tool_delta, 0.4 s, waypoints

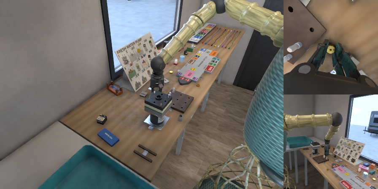R 91 718 884, 1 100 0, -100 1 7, 22. Base. Camera 744, 0 63 78, 100 0 0

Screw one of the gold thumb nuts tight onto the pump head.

R500500480500501500489 B500500500
